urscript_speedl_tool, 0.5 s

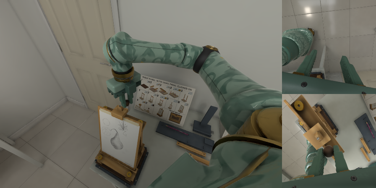R -55 328 314, 0 100 0, 75 -1 66, 22. L -515 399 -47, 1 100 -1, -71 1 70, 54. Base. Head -35 42. Camera 767, 0 67 74, 100 0 0

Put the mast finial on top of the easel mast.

speedl(in_tool([0.010, -0.025, -0.009, 0.01, 0.00, -0.22]), a=5) # right
rq_move(255) # right
speedl(in_tool([0.000, 0.000, 0.000, 0.00, 0.00, 0.00]), a=5) # left
rq_move(129) # left
set_base([0.000, 0.000, 0.000])
set_head([0.00, 0.00])
